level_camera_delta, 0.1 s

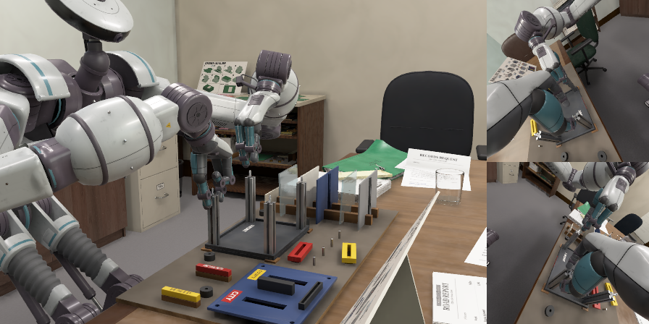R -71 341 1197, 3 100 3, 50 -3 87, 17, tips 22 32 153, 23 84 155, 9 54 92. L 14 286 1364, 0 100 0, 40 0 92, 17, tips 22 -32 153, 23 -84 155, 9 -54 93. Base. Camera 1223, 0 21 98, 100 1 0

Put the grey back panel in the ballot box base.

R500500500500500500501t500500500i500500500m500500500 L500486500500500500499t500500500i500500500m500500500 B500500500
